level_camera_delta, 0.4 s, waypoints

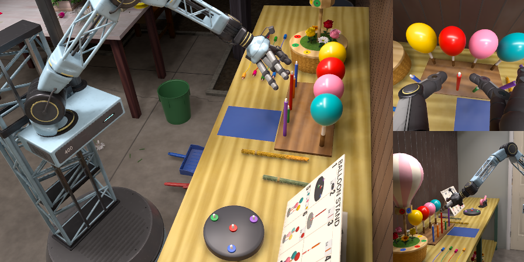R 253 862 1329, 78 60 -19, -24 0 -97, 51, tips 0 -39 176, 30 125 156, 0 36 178, -30 125 156. Base. Camera 1890, -8 66 75, 99 12 0

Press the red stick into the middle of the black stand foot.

R514540494500500500485t500508500i500500501m500492500r500500501 B500500500
